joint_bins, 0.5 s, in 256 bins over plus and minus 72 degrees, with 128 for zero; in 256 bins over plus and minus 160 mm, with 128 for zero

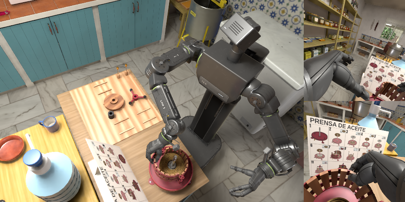R joints 101 4 -108 77 64 -71 130, 624 64 1021, 21 37 -90, 77 -63 -8, 3, tips 13 31 104, 20 47 105, 6 46 105, -9 36 47, -18 35 43. L joints -1 53 32 125 71 -61 64, 486 345 1147, 49 -73 -49, -86 -49 -12, 81, tips 13 10 103, 18 -89 104, 3 -89 105, -11 -90 102, -24 -88 86. Torso joints 736. Base. Camera 907 260 1960, -44 -39 -81, -73 68 6

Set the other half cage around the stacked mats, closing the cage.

122 126 125 127 121 129 133 0 128 128 128 127 127 127 128 128 129 128 128 128 128 128 128 128 128 128 128 128 128 128 255 128 128 128 128 128 128 128 128 128 128 128 128 128 128 128 128 128 128 128
